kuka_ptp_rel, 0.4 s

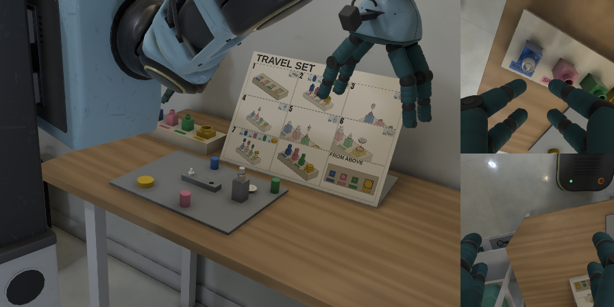R joints 50 130 -29 130 127 -94 -75, 260 -397 1138, 0 0 -100, 0 100 0, 112, tips 19 -66 131, 19 66 131, -19 66 131, -19 -66 131. L joints 80 57 -95 64 -81 83 -45, 506 411 873, -15 -12 -98, 63 -78 0, 22, tips 19 19 131, 19 -19 131, -19 -18 131, -19 19 131. Torso joints 708. Base. Camera -348 -750 1350, 64 65 -41, 73 -68 6

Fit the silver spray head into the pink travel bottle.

R: PTP_REL {A1 -0.18, A2 -0.11, A3 0.28, A4 -0.12, A5 0.06, A6 -0.11, A7 0.11}
L: PTP_REL {A1 2.22, A2 -1.12, A3 -2.53, A4 18.23, A5 -1.19, A6 -3.08, A7 19.14}
L: GRIP(31.5)
L: SET_thumb({thumb_x 0.0, thumb_y 2.5, thumb_z 0.0})
L: SET_index({index_x 0.0, index_y -2.6, index_z 0.0})
L: SET_middle({middle_x 0.0, middle_y -2.7, middle_z -0.1})
L: SET_ring({ring_x 0.0, ring_y 2.3, ring_z 0.1})
